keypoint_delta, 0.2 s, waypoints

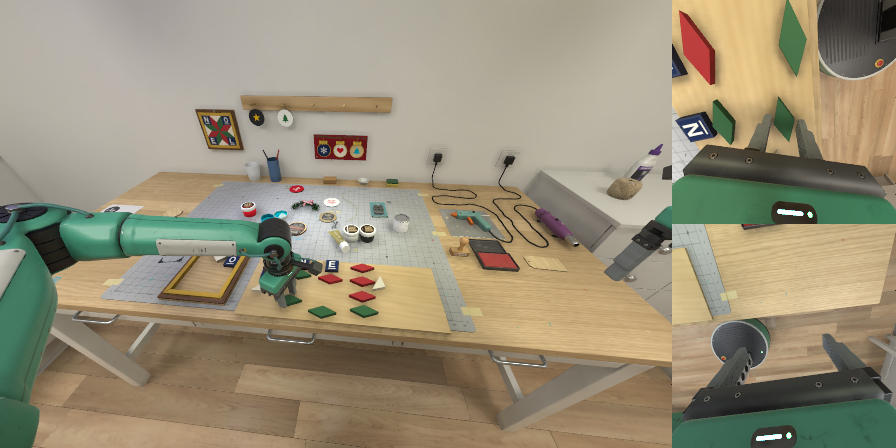R 536 297 249, 0 100 0, 100 0 -3, 110. L -132 526 361, 0 100 1, -43 1 -90, 36. Base. Camera 559, 0 61 79, 100 0 0

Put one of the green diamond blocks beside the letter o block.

R500500500 L500505500500499500500499500 B500500500
